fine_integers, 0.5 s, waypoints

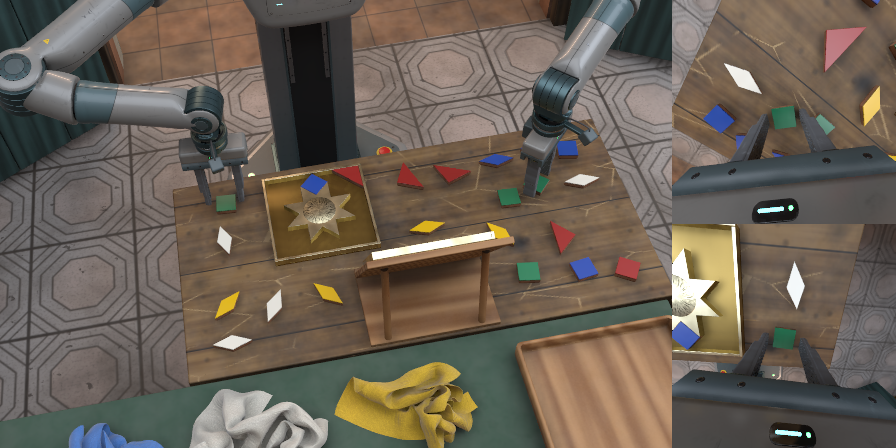R 443 -249 37, 0 0 -100, -8 -100 0, 57. L 532 398 22, 0 0 -100, 72 -70 0, 57. Base. Camera 1609 -151 1471, -59 7 -81, 18 98 -5
44300,-24925,3733,31360,-1250,-35,5673,53189,39772,2186,-28950,-12192,26,5719,0,0,0

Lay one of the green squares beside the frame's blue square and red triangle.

44293,-24915,3740,31359,-1250,-35,5673,53175,39693,2188,-28950,-12186,26,3619,13,10,-5
